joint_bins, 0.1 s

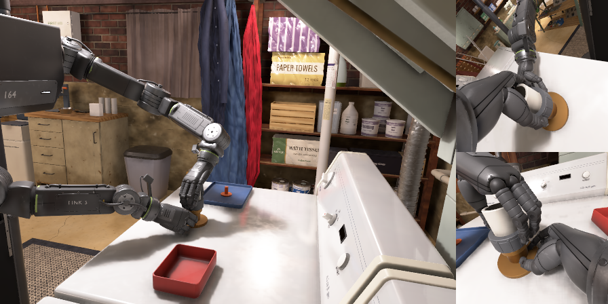R joints 10 -1 -34 74 -4 -23 73, 524 79 13, 23 75 -63, 96 -27 3, 11, tips 18 22 103, 16 55 103, 5 37 62, -8 34 54, -18 33 49. L joints 62 24 -81 55 110 -71 -94, 528 103 67, 1 0 -100, 40 92 0, 56, tips 13 -3 105, 18 -72 105, 3 -72 106, -11 -72 102, -23 -73 92. Torso joints 919. Base. Camera 766 -728 424, -16 96 -23, 98 17 3

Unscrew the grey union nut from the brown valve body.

128 128 128 128 128 128 128 63 128 128 128 128 128 128 128 128 128 128 128 128 128 128 128 128 128 128 128 128 128 128 126 129 117 127 127 134 128 128 131 127 128 128 128 128 128 128 128 128 128 128
